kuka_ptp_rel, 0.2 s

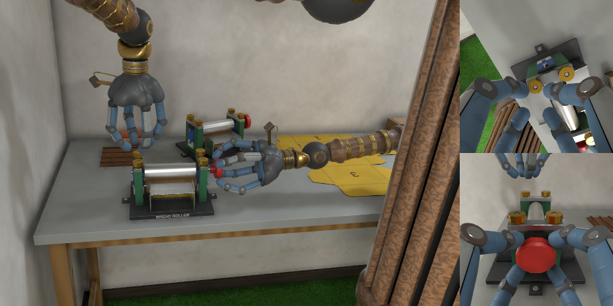R joints 41 38 -121 101 50 3 118, 437 287 92, 17 98 -11, 68 -20 -70, 54, tips 0 -37 178, 36 0 178, -1 37 179, -37 0 179. L joints 91 99 -113 126 83 -66 -134, 445 509 189, 0 0 -100, 98 19 0, 34, tips 0 27 179, 27 0 179, 0 -27 179, -27 0 179. Torso joints 414. Base. Camera -489 649 594, 84 -35 -41, -36 -93 6

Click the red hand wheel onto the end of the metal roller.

R: GRIP(59.6)
R: SET_thumb({thumb_x 0.0, thumb_y -4.9, thumb_z -0.6})
R: SET_index({index_x 4.8, index_y 0.0, index_z -0.6})
R: SET_middle({middle_x -0.1, middle_y 4.8, middle_z -0.5})
R: SET_ring({ring_x -4.9, ring_y -0.1, ring_z -0.5})
L: GRIP(33.5)
